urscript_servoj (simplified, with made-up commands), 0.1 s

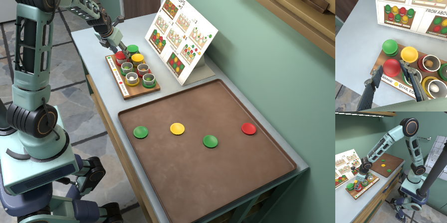R joints -39 23 7 112 -21 20 28, 441 387 89, 36 26 -90, 58 -81 0, 58. Torso joints 290. Base. Camera 135 -652 918, 31 57 -76, 89 -45 4
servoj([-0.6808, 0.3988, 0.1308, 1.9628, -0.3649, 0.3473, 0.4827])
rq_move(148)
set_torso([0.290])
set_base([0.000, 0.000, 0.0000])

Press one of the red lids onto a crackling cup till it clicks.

servoj([-0.6927, 0.4155, 0.1169, 1.9683, -0.3764, 0.3255, 0.4958])
rq_move(166)
